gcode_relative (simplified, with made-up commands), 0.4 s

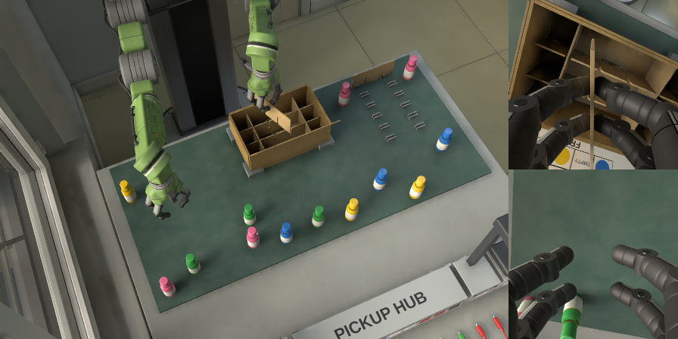R 586 -292 155, 0 0 -100, -26 96 0, 31, tips 19 -23 146, 18 23 147, -18 23 146, -18 -24 147. L 411 71 199, 0 -1 -100, -38 93 -1, 0, tips 18 5 146, 18 -7 145, -18 -7 146, -18 6 145. Base. Camera 1333 -285 1647, -45 15 -88, 39 92 -4

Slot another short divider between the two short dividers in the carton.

T1 G91 G1 X0.0 Y0.0 Z0.0 A0.0 B0.0 C0.0 S31.1
T2 G91 G1 X-0.5 Y2.0 Z-26.1 A-0.2 B0.5 C-3.8 S0.0
